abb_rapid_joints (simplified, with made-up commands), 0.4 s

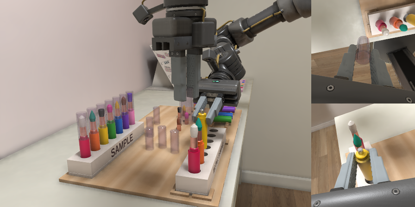R joints 63 32 -100 122 -4 -29 -115, 432 49 135, 31 85 -42, 94 -34 0, 22. L joints 116 26 -116 120 -66 14 146, 458 186 220, 0 0 -100, -57 -82 0, 23. Torso joints 778. Base. Camera 424 650 315, 18 -95 -24, -98 -18 -4
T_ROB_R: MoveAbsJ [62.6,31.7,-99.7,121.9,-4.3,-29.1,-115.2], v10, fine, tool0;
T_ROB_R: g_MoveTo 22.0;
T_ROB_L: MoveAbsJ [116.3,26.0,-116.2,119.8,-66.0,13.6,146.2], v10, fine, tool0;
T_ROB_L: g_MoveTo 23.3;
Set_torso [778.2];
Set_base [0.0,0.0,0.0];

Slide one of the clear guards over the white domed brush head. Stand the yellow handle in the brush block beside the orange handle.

T_ROB_R: MoveAbsJ [61.9,31.7,-99.9,121.3,-4.1,-28.4,-115.4], v20, fine, tool0;
T_ROB_R: g_MoveTo 12.1;
T_ROB_L: MoveAbsJ [115.4,23.4,-115.2,119.6,-65.8,13.2,148.8], v40, fine, tool0;
T_ROB_L: g_MoveTo 19.4;
